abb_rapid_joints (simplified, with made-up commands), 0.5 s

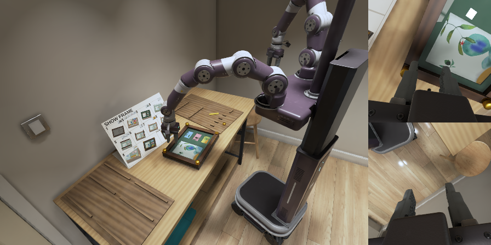R joints 18 9 7 135 1 29 -98, 314 -268 317, 1 0 -100, 98 -18 1, 50. L joints 44 59 28 55 0 38 -98, 415 535 102, 1 1 -100, -81 -59 -1, 37. Torso joints 837. Base. Camera -336 969 870, 65 -46 -60, -63 -77 -9
T_ROB_R: MoveAbsJ [17.7,8.7,7.5,134.7,0.5,28.7,-97.9], v10, fine, tool0;
T_ROB_R: g_MoveTo 50.4;
T_ROB_L: MoveAbsJ [44.2,58.8,27.9,54.8,-0.4,37.5,-97.8], v10, fine, tool0;
T_ROB_L: g_MoveTo 37.0;
Set_torso [837.4];
Set_base [0.0,0.0,0.0];

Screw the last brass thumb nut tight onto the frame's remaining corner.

T_ROB_R: MoveAbsJ [17.7,8.7,7.5,134.7,0.6,28.7,-98.0], v10, fine, tool0;
T_ROB_L: MoveAbsJ [40.6,50.5,34.4,64.3,-0.7,30.2,-70.1], v100, fine, tool0;
Set_base [0.0,0.1,0.0];
